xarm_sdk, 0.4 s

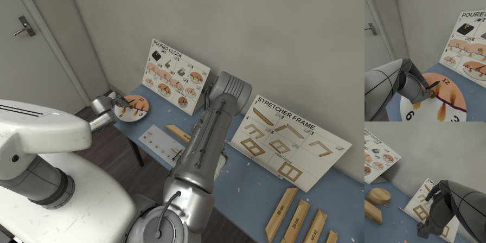R 457 -230 192, 52 -9 -85, 84 -11 53, 41, tips 12 11 130, 16 90 132, 6 47 80, -11 44 72. L 585 367 87, 42 -31 -85, -59 -81 0, 1, tips 16 -37 134, 17 -61 136, 7 -48 70, -11 -46 62. Base. Camera 65 -276 1004, 50 27 -82, 47 -88 -1
right.set_servo_cartesian([456.9, -229.8, 192.2, 148.3, 1.0, 81.7])
right.set_gripper_position(339)
right.move_thumb(12.4, 11.0, 130.3)
right.move_index(16.4, 90.5, 131.8)
right.move_middle(6.3, 46.6, 80.5)
right.move_ring(-11.0, 43.6, 71.7)
left.set_servo_cartesian([584.6, 366.7, 86.8, 179.9, -31.5, -35.9])
left.set_gripper_position(7)
left.move_thumb(16.4, -37.4, 134.2)
left.move_index(17.3, -60.7, 135.7)
left.move_middle(7.3, -48.1, 69.5)
left.move_ring(-10.9, -45.9, 61.8)
base.move(0.0, 0.0, 0.0)

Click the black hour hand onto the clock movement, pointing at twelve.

right.set_servo_cartesian([457.3, -229.8, 192.0, 148.3, 1.0, 81.7])
right.set_gripper_position(338)
right.move_thumb(12.0, 11.0, 130.3)
right.move_index(16.9, 90.4, 131.4)
right.move_ring(-11.0, 43.6, 71.8)
left.set_servo_cartesian([597.0, 358.6, 68.9, 179.3, -31.8, -36.2])
left.set_gripper_position(5)
left.move_thumb(15.4, -44.4, 132.2)
left.move_index(18.2, -54.3, 133.2)
left.move_middle(7.2, -47.9, 70.1)
left.move_ring(-10.9, -45.9, 61.7)
base.move(0.0, -0.1, 0.0)
